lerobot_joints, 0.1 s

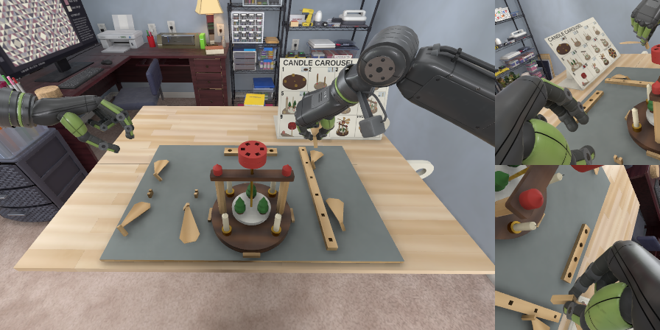R joints 99 45 -79 101 86 -74 -28, 533 -160 212, 39 -31 -87, 27 94 -21, 0, tips 15 39 124, 16 56 125, 6 45 63, -10 43 56, -22 42 51. L joints 86 76 -71 95 136 -59 -24, 474 269 240, -2 -56 -83, -71 59 -38, 23, tips 14 -27 124, 24 -66 125, 6 -66 125, -10 -40 66, -21 -39 60. Torso joints 424. Base. Head 0 42. Camera 107 1 500, 74 0 -67, 0 -100 0
{"right_j1.pos": 99.4, "right_j2.pos": 44.9, "right_j3.pos": -78.5, "right_j4.pos": 100.9, "right_j5.pos": 86.3, "right_j6.pos": -74.3, "right_j7.pos": -27.9, "right_grip.pos": 0, "right_thumb_x.pos": 15.1, "right_thumb_y.pos": 38.6, "right_thumb_z.pos": 124.0, "right_index_x.pos": 16.0, "right_index_y.pos": 56.2, "right_index_z.pos": 125.2, "right_middle_x.pos": 6.2, "right_middle_y.pos": 45.2, "right_middle_z.pos": 62.7, "right_ring_x.pos": -10.3, "right_ring_y.pos": 42.7, "right_ring_z.pos": 55.8, "right_little_x.pos": -22.2, "right_little_y.pos": 42.0, "right_little_z.pos": 51.0, "left_j1.pos": 85.9, "left_j2.pos": 75.6, "left_j3.pos": -71.0, "left_j4.pos": 95.1, "left_j5.pos": 136.5, "left_j6.pos": -58.6, "left_j7.pos": -23.8, "left_grip.pos": 24, "left_thumb_x.pos": 14.4, "left_thumb_y.pos": -27.4, "left_thumb_z.pos": 124.3, "left_index_x.pos": 23.8, "left_index_y.pos": -66.0, "left_index_z.pos": 125.0, "left_middle_x.pos": 6.1, "left_middle_y.pos": -65.7, "left_middle_z.pos": 124.7, "left_ring_x.pos": -9.9, "left_ring_y.pos": -40.2, "left_ring_z.pos": 66.0, "left_little_x.pos": -21.4, "left_little_y.pos": -38.7, "left_little_z.pos": 59.5, "t1.pos": 423.6, "forward.pos": 0.0, "left.pos": 0.0, "turn_left.pos": 0.0, "pan.pos": 0.1, "tilt.pos": 41.8}

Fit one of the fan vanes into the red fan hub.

{"right_j1.pos": 103.2, "right_j2.pos": 41.9, "right_j3.pos": -78.1, "right_j4.pos": 105.9, "right_j5.pos": 83.0, "right_j6.pos": -74.6, "right_j7.pos": -13.9, "right_grip.pos": 0, "right_thumb_x.pos": 17.0, "right_thumb_y.pos": 52.2, "right_thumb_z.pos": 119.5, "right_index_x.pos": 18.9, "right_index_y.pos": 42.8, "right_index_z.pos": 120.4, "right_middle_x.pos": 6.2, "right_middle_y.pos": 45.2, "right_middle_z.pos": 62.6, "right_ring_x.pos": -10.5, "right_ring_y.pos": 42.5, "right_ring_z.pos": 55.8, "right_little_x.pos": -21.7, "right_little_y.pos": 42.1, "right_little_z.pos": 51.2, "left_j1.pos": 85.9, "left_j2.pos": 75.6, "left_j3.pos": -71.0, "left_j4.pos": 95.1, "left_j5.pos": 136.5, "left_j6.pos": -58.5, "left_j7.pos": -23.9, "left_grip.pos": 24, "left_thumb_x.pos": 14.5, "left_thumb_y.pos": -27.6, "left_thumb_z.pos": 124.3, "left_index_x.pos": 23.9, "left_index_y.pos": -66.2, "left_index_z.pos": 125.1, "left_middle_x.pos": 6.0, "left_middle_y.pos": -66.3, "left_middle_z.pos": 124.8, "left_ring_x.pos": -9.9, "left_ring_y.pos": -40.4, "left_ring_z.pos": 65.5, "left_little_x.pos": -21.2, "left_little_y.pos": -39.1, "left_little_z.pos": 59.3, "t1.pos": 423.9, "forward.pos": 0.0, "left.pos": -0.1, "turn_left.pos": 0.0, "pan.pos": 0.1, "tilt.pos": 41.8}
